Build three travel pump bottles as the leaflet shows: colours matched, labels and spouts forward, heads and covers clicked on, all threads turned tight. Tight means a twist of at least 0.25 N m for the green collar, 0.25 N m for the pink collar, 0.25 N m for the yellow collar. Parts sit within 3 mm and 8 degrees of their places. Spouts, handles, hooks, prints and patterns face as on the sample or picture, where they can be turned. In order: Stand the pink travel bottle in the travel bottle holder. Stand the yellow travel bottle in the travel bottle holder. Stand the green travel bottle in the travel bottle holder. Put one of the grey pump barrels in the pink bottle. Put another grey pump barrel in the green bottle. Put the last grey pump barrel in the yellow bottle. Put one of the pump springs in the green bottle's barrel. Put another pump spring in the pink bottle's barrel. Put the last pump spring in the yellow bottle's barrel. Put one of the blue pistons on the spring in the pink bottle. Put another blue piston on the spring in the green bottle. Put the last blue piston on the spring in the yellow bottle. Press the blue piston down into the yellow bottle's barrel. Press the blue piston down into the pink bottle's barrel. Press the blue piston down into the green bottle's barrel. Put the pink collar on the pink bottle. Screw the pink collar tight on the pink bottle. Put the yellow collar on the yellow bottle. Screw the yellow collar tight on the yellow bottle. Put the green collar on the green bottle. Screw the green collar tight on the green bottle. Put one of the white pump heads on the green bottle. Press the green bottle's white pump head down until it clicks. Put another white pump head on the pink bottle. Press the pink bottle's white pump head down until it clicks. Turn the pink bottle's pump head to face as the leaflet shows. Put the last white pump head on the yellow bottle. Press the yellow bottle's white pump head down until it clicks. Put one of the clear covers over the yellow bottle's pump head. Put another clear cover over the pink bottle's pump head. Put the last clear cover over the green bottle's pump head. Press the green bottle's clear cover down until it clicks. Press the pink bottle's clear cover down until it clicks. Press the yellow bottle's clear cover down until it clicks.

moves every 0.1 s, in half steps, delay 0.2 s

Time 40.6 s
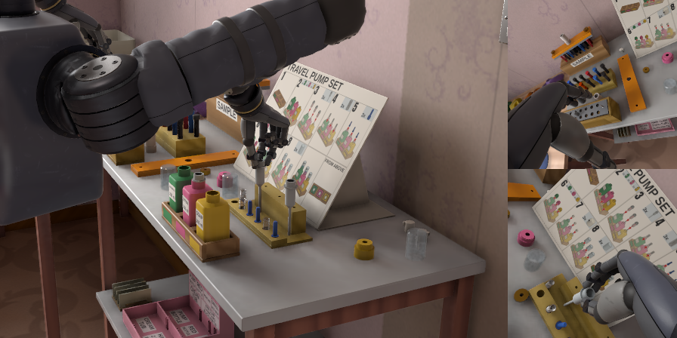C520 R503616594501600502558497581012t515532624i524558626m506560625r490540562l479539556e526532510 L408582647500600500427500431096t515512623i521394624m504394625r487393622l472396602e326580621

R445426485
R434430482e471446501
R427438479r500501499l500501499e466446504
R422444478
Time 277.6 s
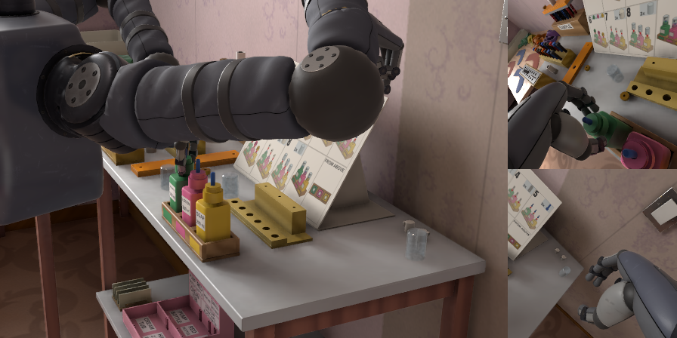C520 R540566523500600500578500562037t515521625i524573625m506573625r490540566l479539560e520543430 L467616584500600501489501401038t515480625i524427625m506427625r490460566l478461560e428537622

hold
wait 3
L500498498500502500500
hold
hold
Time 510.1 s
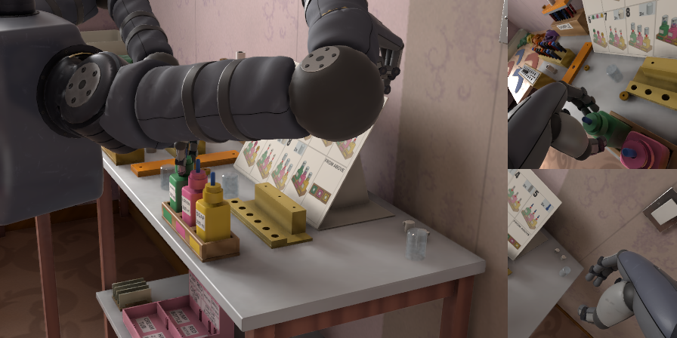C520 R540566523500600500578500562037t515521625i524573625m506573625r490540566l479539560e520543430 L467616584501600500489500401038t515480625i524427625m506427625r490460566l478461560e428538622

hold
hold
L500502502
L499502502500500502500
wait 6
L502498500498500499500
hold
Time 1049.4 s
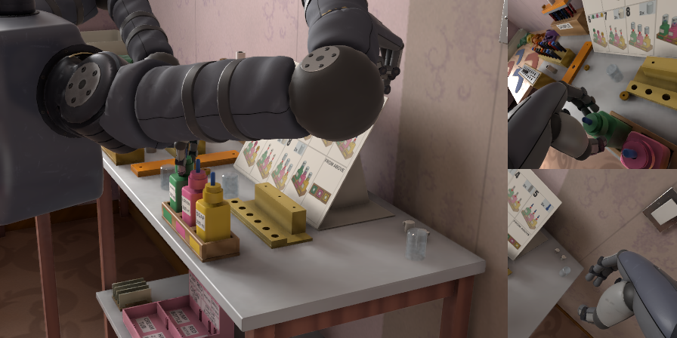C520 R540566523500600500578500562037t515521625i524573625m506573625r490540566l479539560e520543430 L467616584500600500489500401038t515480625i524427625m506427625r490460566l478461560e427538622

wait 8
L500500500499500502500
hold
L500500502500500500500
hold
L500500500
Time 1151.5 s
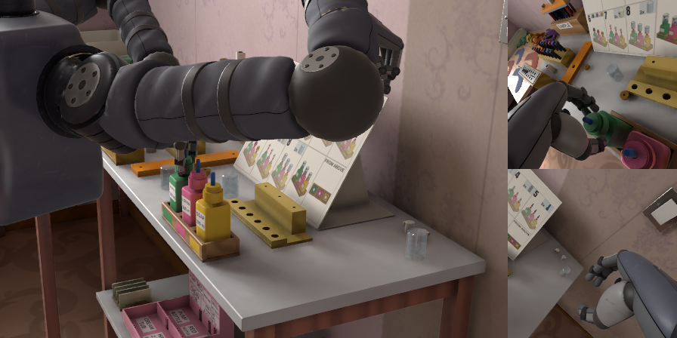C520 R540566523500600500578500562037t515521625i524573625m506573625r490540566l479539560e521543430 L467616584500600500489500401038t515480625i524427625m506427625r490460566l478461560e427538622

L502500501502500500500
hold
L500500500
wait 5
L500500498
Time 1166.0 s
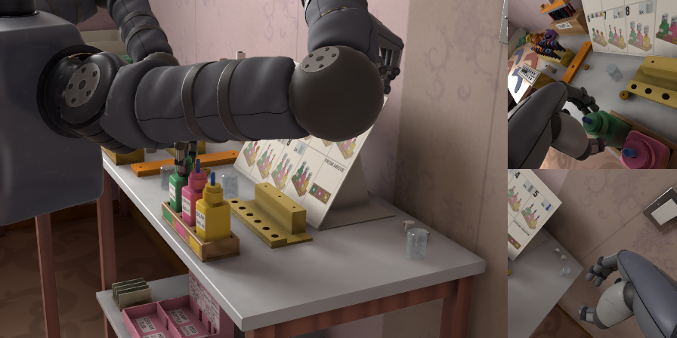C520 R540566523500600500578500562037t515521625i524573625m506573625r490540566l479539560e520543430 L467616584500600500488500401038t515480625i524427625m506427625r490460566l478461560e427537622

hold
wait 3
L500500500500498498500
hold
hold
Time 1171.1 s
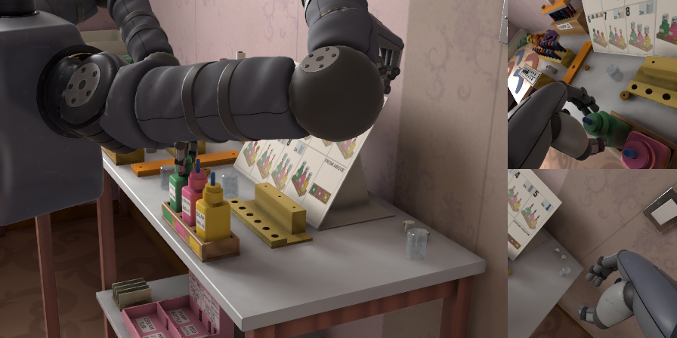C520 R540566523500600500578500562037t515521625i524573625m506573625r490540566l479539560e521543430 L467616584500600500488500401038t515480625i524427625m506427625r490460566l478461560e427537622

hold
hold
hold
L500500500500502502500
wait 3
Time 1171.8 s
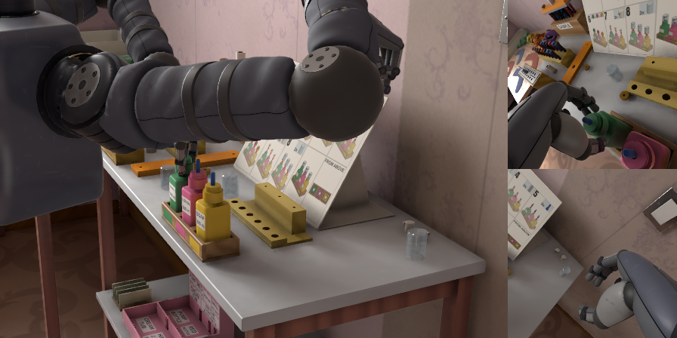C520 R540566523500600500578500562037t515521625i524573625m506573625r490540566l479539560e521543430 L467616584500600500488500401038t515480625i524427625m506427625r490460566l478461560e427537622

hold
L500500498
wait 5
L500502502500498498500
hold
hold
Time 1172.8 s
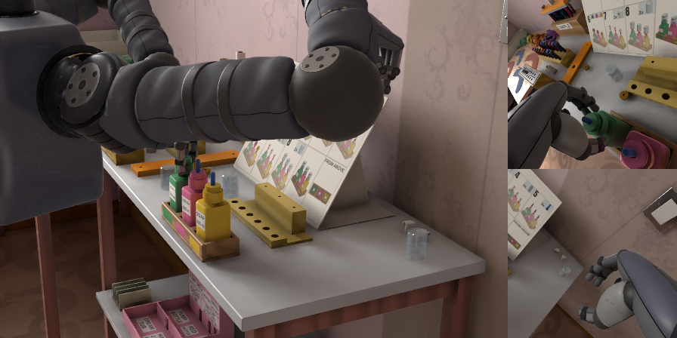C520 R540566523500600500578500562037t515521625i524573625m506573625r490540566l479539560e521543430 L467616584500600500488500401038t515480625i524427625m506427625r490460566l478461560e428537622

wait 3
L498498500
L498498500502502501500
hold
L500498500500500500500
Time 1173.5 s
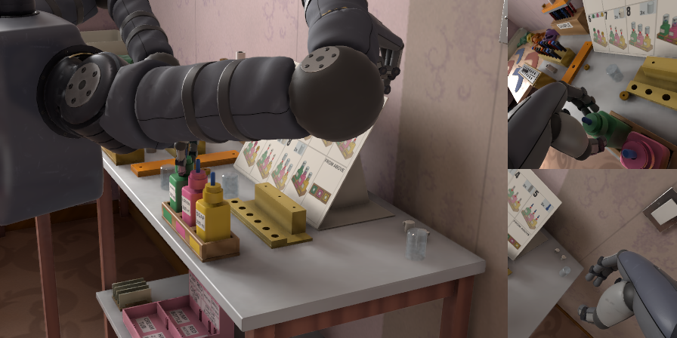C520 R540566523500600500578500562037t515521625i524573625m506573625r490540566l479539560e521543430 L467616584500600500489500401038t515480625i524427625m506427625r490460566l478461560e428537622

hold
hold
hold
hold
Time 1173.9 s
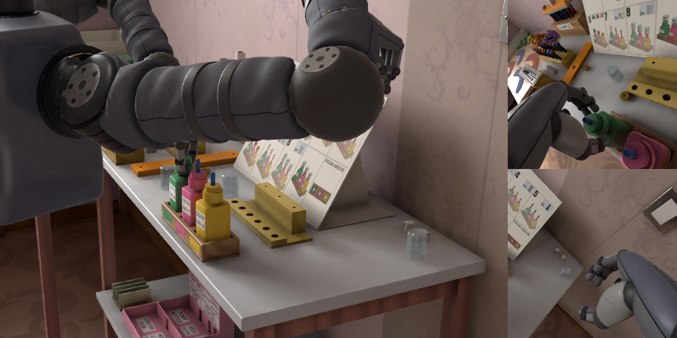C520 R540566523500600500578500562037t515521625i524573625m506573625r490540566l479539560e521543430 L467616584500600500489500401038t515480625i524427625m506427625r490460566l478461560e428537622

L500502498
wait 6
L500500502498500500500
hold
hold
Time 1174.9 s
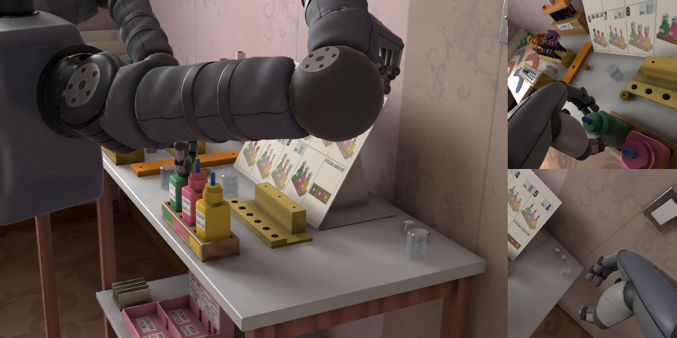C520 R540566523500600500578500562037t515521625i524573625m506573625r490540566l479539560e521543430 L467616584500600500489500401038t515480625i524427625m506427625r490460566l478461560e428538622

hold
hold
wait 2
L498500499502500500500
hold
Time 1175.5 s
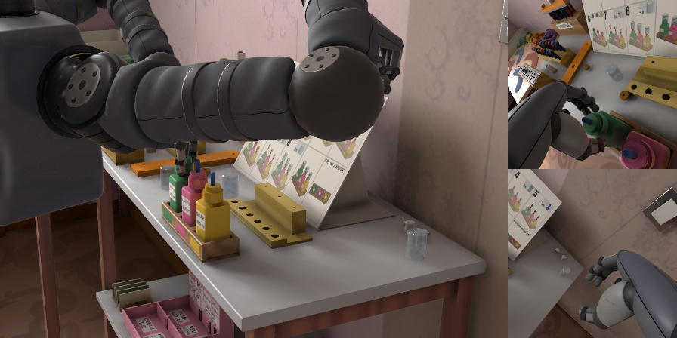C520 R540566523500600500578500562037t515521625i524573625m506573625r490540566l479539560e521543430 L467616584500600499489499401038t515480625i524427625m506427625r490460566l478461560e427538622

L500498500
hold
hold
hold
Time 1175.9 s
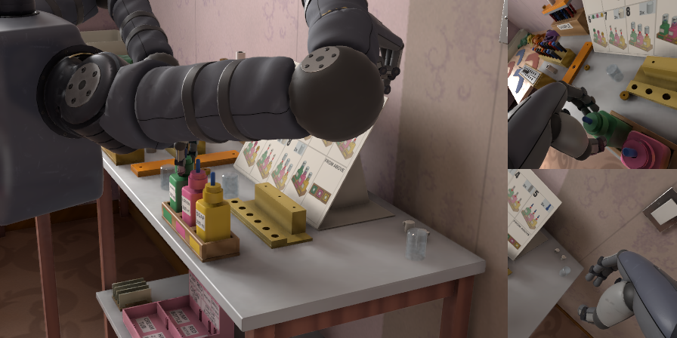C520 R540566523500600500578500562037t515521625i524573625m506573625r490540566l479539560e521543430 L467616584500600500488500401038t515480625i524427625m506427625r490460566l478461560e428538622

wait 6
L500502500498500500500
hold
hold
hold
hold
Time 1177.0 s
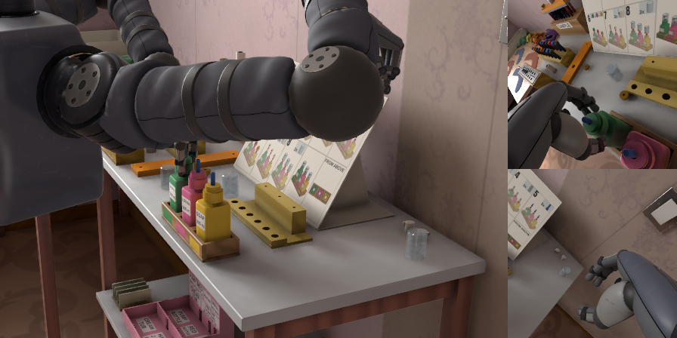C520 R540566523500600500578500562037t515521625i524573625m506573625r490540566l479539560e521543430 L467616584500600499489499401038t515480625i524427625m506427625r490460566l478461560e427538622

hold
L500498500
hold
L500498500502500500500
L500500500
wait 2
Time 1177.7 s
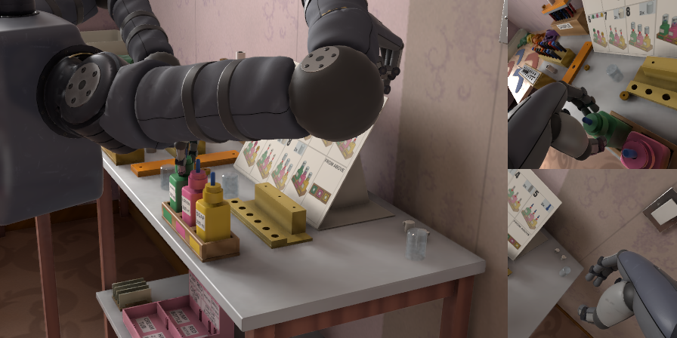C520 R540566523500600500578500562037t515521625i524573625m506573625r490540566l479539560e521543430 L467616584500600500489500401038t515480625i524427625m506427625r490460566l478461560e428537622

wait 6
L500500500498500500500
hold
hold
hold
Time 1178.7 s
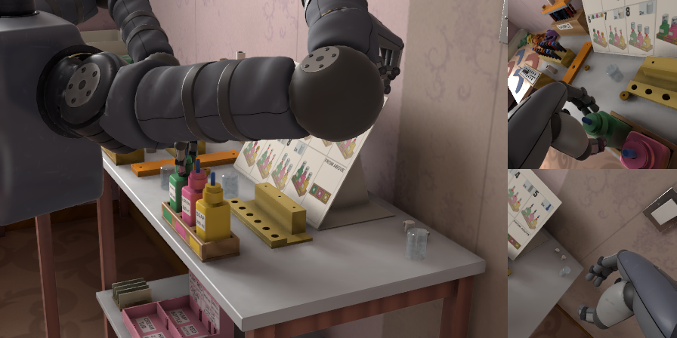C520 R540566523500600500578500562037t515521625i524573625m506573625r490540566l479539560e521543430 L467616584500600500489500401038t515480625i524427625m506427625r490460566l478461560e428538622

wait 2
L498500500
hold
L498500500501500498500
hold
L500500500500500500500
hold
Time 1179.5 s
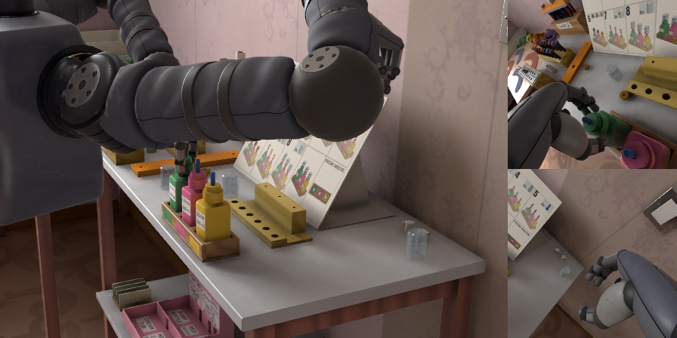C520 R540566523500600500578500562037t515521625i524573625m506573625r490540566l479539560e520543430 L467616584500600500489500401038t515480625i524427625m506427625r490460566l478461560e427538622

hold
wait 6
L500498500
L502498500
hold
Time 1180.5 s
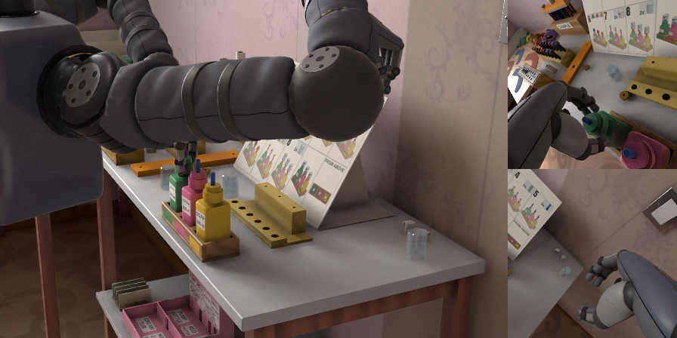C520 R540566523500600500578500562037t515521625i524573625m506573625r490540566l479539560e521543430 L467616584500600500489500401038t515480625i524427625m506427625r490460566l478461560e427538622

L500500500500500502500
hold
hold
hold
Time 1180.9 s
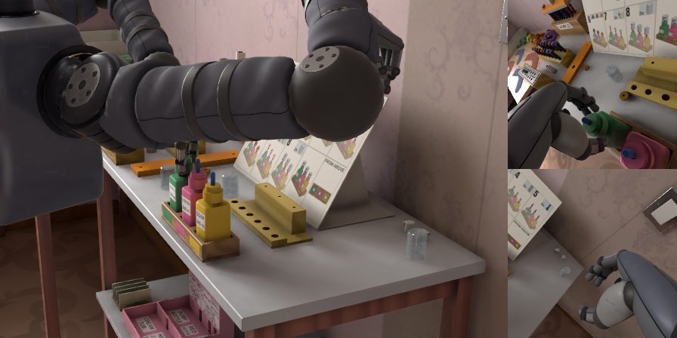C520 R540566523500600500578500562037t515521625i524573625m506573625r490540566l479539560e521543430 L467616584500600500489500401038t515480625i524427625m506427625r490460566l478461560e428538622

hold
hold
hold
L498500500
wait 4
L500500500500500498500
hold
L500502498
hold
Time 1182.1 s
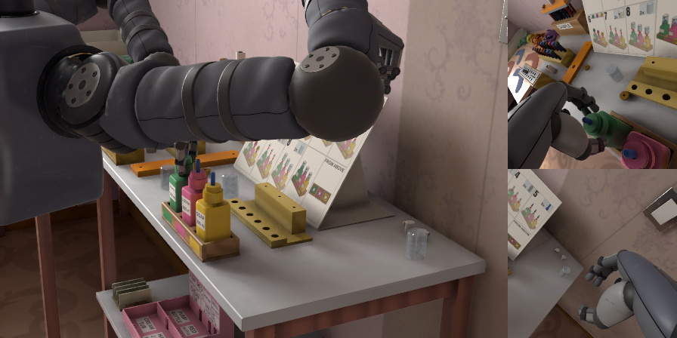C520 R540566523500600500578500562037t515521625i524573625m506573625r490540566l479539560e520543430 L467616584500600500489500401038t515480625i524427625m506427625r490460566l478461560e427538622

L500500500
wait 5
L500498502
hold
hold
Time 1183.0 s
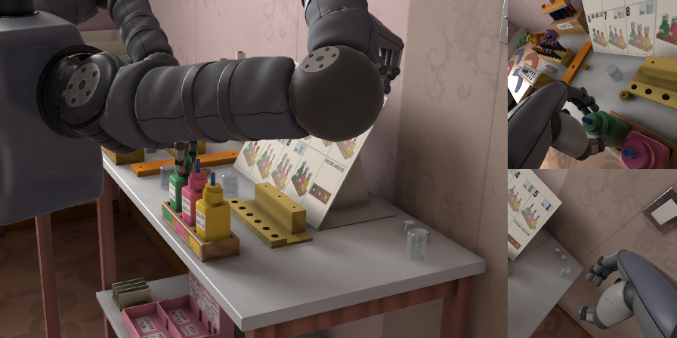C520 R540566523500600500578500562037t515521625i524573625m506573625r490540566l479539560e521543430 L467616584500600500489500401038t515480625i524427625m506427625r490460566l478461560e427538622

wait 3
L500500498
hold
L498500499502502501500
hold
L500500500500500500500
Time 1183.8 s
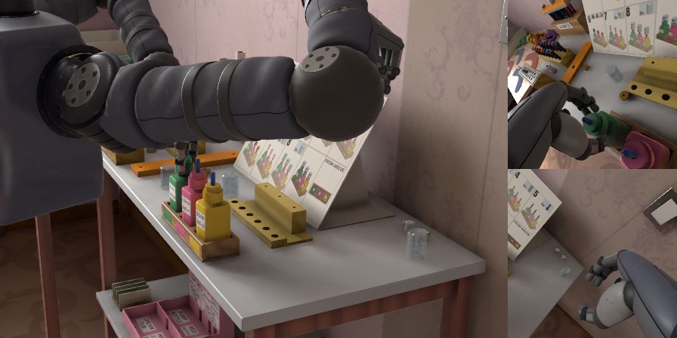C520 R540566523500600500578500562037t515521625i524573625m506573625r490540566l479539560e521543430 L467616584500600500488500401038t515480625i524427625m506427625r490460566l478461560e427538622

hold
hold
hold
hold
hold
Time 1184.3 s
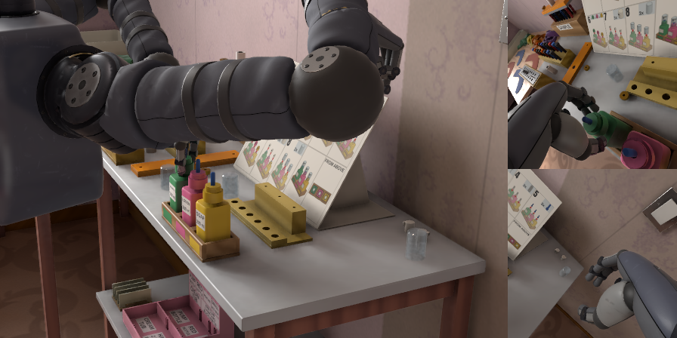C520 R540566523500600500578500562037t515521625i524573625m506573625r490540566l479539560e520543430 L467616584500600500488500401038t515480625i524427625m506427625r490460566l478461560e428538622

L500500502498498500500
hold
hold
hold
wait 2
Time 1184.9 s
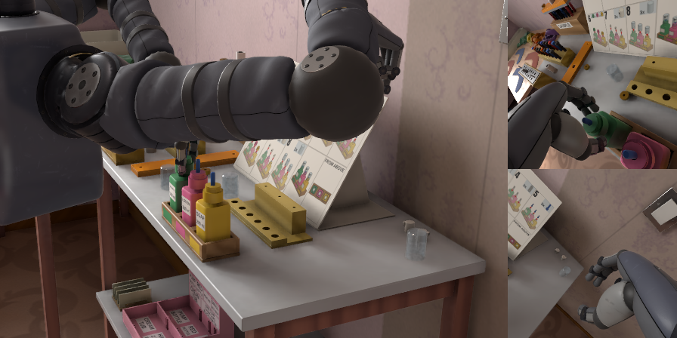C520 R540566523500600500578500562037t515521625i524573625m506573625r490540566l479539560e520543430 L467616584500600499489499401038t515480625i524427625m506427625r490460566l478461560e427538622

L500500498501500498500
hold
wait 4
L498500500500502502500
hold
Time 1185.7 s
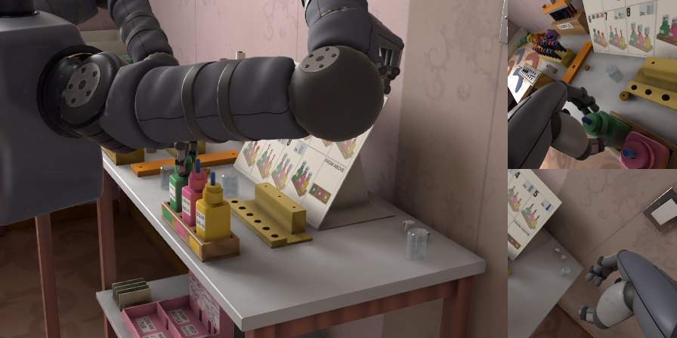C520 R540566523500600500578500562037t515521625i524573625m506573625r490540566l479539560e521543430 L467616584501600500489500401038t515480625i524427625m506427625r490460566l478461560e428538622

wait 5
L500500502
hold
hold
hold
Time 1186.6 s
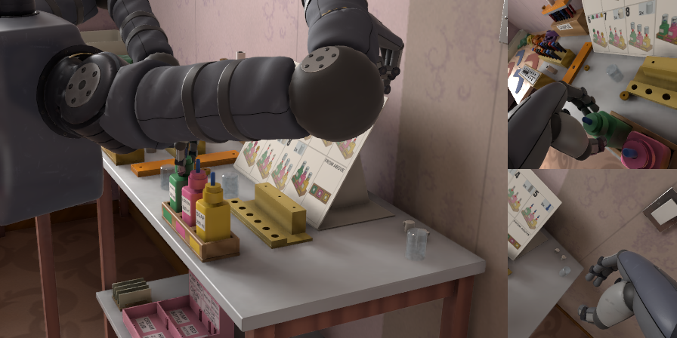C520 R540566523500600500578500562037t515521625i524573625m506573625r490540566l479539560e521543430 L467616584500600500488500401038t515480625i524427625m506427625r490460566l478461560e428538622

hold
hold
L500500498498500500500
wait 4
L500500500500498500500
hold
L500500500501500498500
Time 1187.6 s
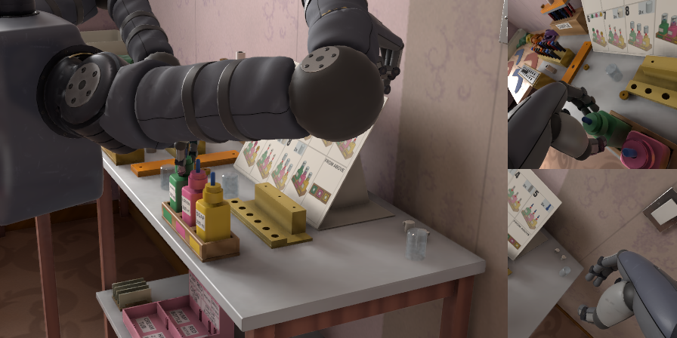C520 R540566523500600500578500562037t515521625i524573625m506573625r490540566l479539560e521543430 L467616584500600499488499401038t515480625i524427625m506427625r490460566l478461560e427538622

hold
L498498500500500500500
hold
L500500500
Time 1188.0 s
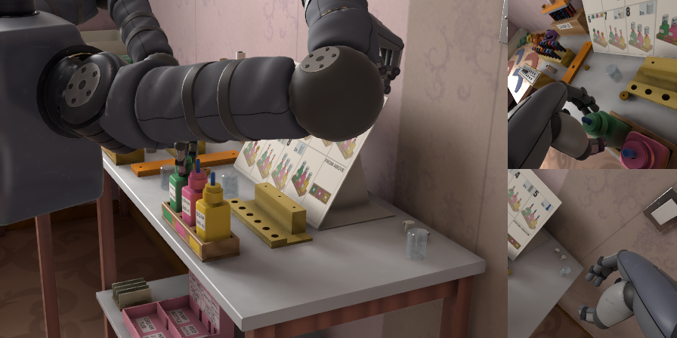C520 R540566523500600500578500562037t515521625i524573625m506573625r490540566l479539560e521543430 L467616584501600500489500401038t515480625i524427625m506427625r490460566l478461560e428538622

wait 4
L500500502
hold
hold
hold
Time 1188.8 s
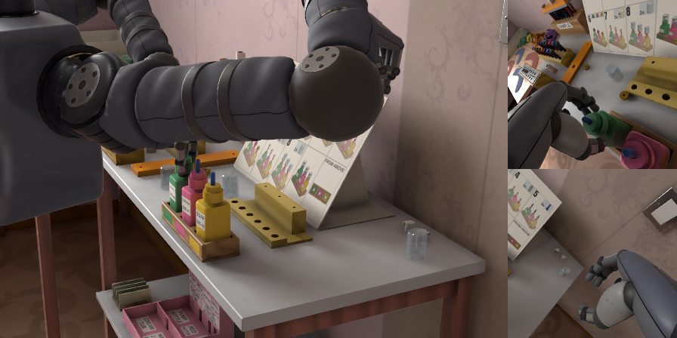C520 R540566523500600500578500562037t515521625i524573625m506573625r490540566l479539560e521543430 L467616584500600500489500401038t515480625i524427625m506427625r490460566l478461560e427538622

hold
hold
L500500498
L498500499500502502500
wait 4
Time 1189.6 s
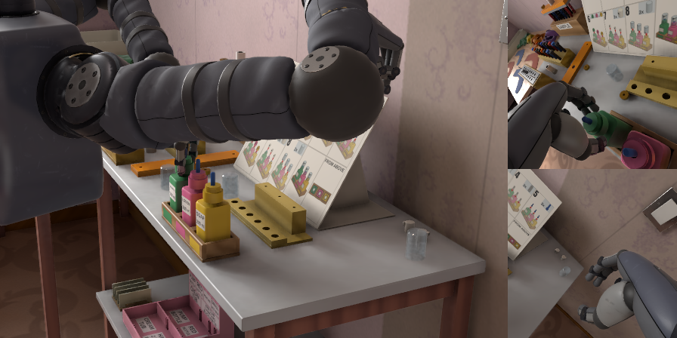C520 R540566523500600500578500562037t515521625i524573625m506573625r490540566l479539560e521543430 L467616584499600500488500401038t515480625i524427625m506427625r490460566l478461560e428538622

hold
L502498500501498498500
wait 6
L498502500498500500500
hold
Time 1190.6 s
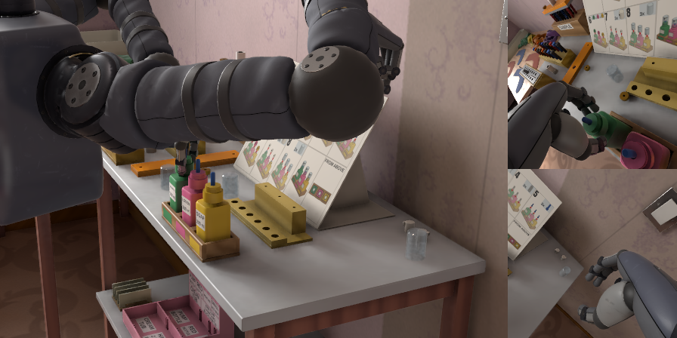C520 R540566523500600500578500562037t515521625i524573625m506573625r490540566l479539560e521543430 L467616584500600501489501401038t515480625i524427625m506427625r490460566l478461560e428538622

hold
hold
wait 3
L500498500500502502500
hold
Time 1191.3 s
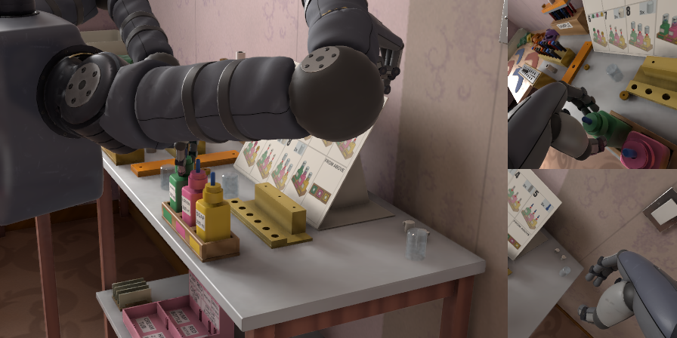C520 R540566523500600500578500562037t515521625i524573625m506573625r490540566l479539560e521543430 L467616584500600500489500401038t515480625i524427625m506427625r490460566l478461560e428538622

hold
hold
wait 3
L500500500500498498500
hold
